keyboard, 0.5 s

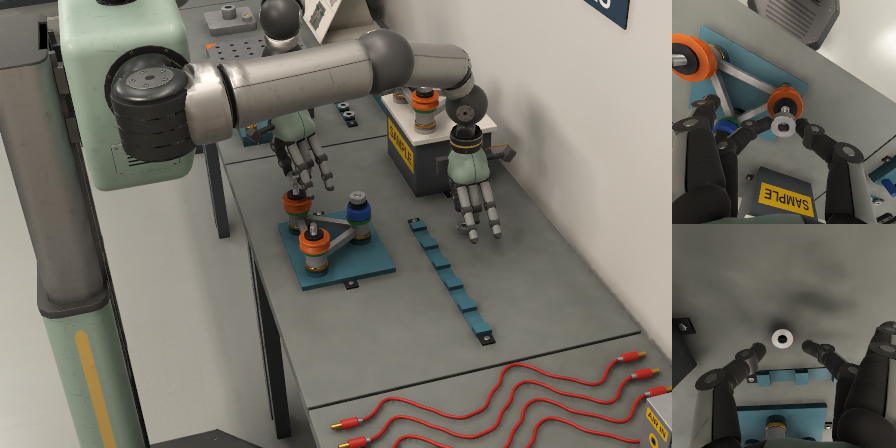R 192 1020 1536, 1 100 0, 27 0 -96, 41, tips 0 -30 145, 23 101 131, 0 29 146, -23 100 131. L -133 923 1556, 1 100 -1, -62 1 78, 24, tips 0 21 145, 23 -78 145, 0 -20 146, -23 -78 145. Base. Camera 1067, -3 56 83, 100 6 0

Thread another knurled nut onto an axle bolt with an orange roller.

R> x1 L> a2 f11 w2 x15 middle 0 1 -1
